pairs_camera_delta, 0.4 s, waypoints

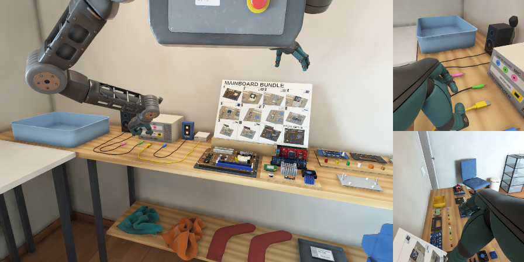R 374 -263 944, 42 65 64, 74 17 -66, 96, tips 15 -12 123, 21 106 124, 4 106 125, -13 107 122. L -243 15 1107, 16 67 73, 94 11 -31, 12, tips 17 -28 106, 17 -66 108, 6 -43 75, -10 -40 66. Camera 1257, 2 -95 -30

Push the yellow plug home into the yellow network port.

R: position x=+0 y=+0 z=+0 rotation rx=+0.0 ry=+0.0 rz=+0.0 | L: position x=+1 y=+36 z=+63 rotation rx=-6.2 ry=-0.2 rz=+2.1 grip=+1 thumb thumb_x=+0 thumb_y=+0 thumb_z=+0 index index_x=+0 index_y=+0 index_z=+0 middle middle_x=+0 middle_y=+0 middle_z=+0 ring ring_x=+0 ring_y=+0 ring_z=+0
